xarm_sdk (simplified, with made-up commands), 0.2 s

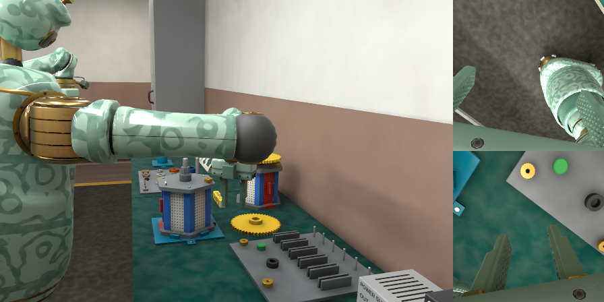R 522 -243 157, 1 0 -100, 33 -94 0, 40. L 382 399 323, 0 1 -100, 0 -100 -1, 110. Base. Camera -184 -834 487, 74 65 -20, 66 -75 1
right.set_servo_cartesian([521.8, -243.4, 157.4, 180.0, -0.5, 19.2])
right.set_gripper_position(309)
left.set_servo_cartesian([381.9, 398.8, 322.5, -179.6, 0.2, 0.0])
left.set_gripper_position(850)
base.move(0.0, 0.0, 0.0)

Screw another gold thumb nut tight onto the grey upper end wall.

right.set_servo_cartesian([502.2, -289.5, 134.9, 180.4, -0.2, 46.7])
left.set_servo_cartesian([381.8, 399.0, 322.4, -179.5, 0.2, 0.0])
